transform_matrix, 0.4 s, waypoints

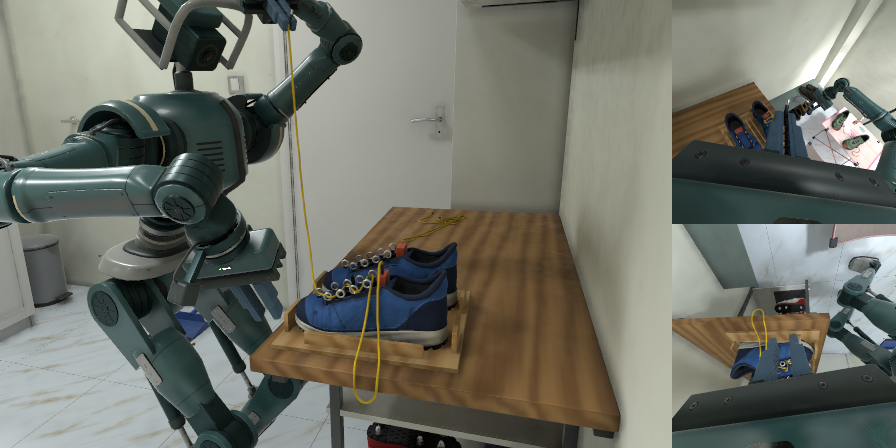R 449 -392 145, 11 48 -87, -97 -14 -20, 16. L 329 -70 538, 65 -52 -56, -64 -77 -3, 4. Base. Camera 795 -931 435, -39 88 -27, 92 40 -3
right matrix: 0.218 -0.969 0.113 0.449 -0.869 -0.140 0.475 -0.392 -0.445 -0.201 -0.873 0.145; gripper: 0.016
left matrix: 0.417 -0.636 0.650 0.329 -0.373 -0.771 -0.516 -0.070 0.829 -0.027 -0.559 0.538; gripper: 0.004
base: 0.000 0.000 0.000

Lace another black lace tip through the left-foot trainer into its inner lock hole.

right matrix: 0.220 -0.969 0.112 0.450 -0.868 -0.141 0.476 -0.392 -0.446 -0.202 -0.872 0.145
left matrix: 0.220 -0.811 0.542 0.316 -0.549 -0.562 -0.618 -0.171 0.806 -0.162 -0.569 0.549; gripper: 0.000
